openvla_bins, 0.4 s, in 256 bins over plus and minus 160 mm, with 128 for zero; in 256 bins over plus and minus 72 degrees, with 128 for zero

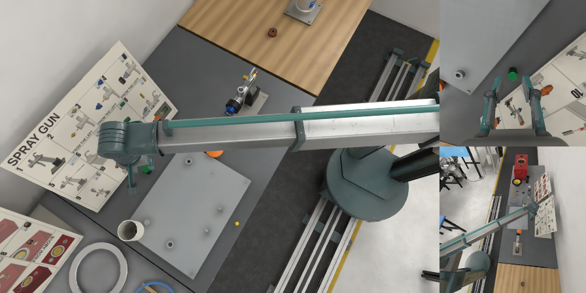R -234 61 815, 0 32 95, -98 20 -7, 38. Base. Camera 856, 0 -32 -95

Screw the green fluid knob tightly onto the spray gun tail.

127 129 130 128 128 128 100 128 128 128
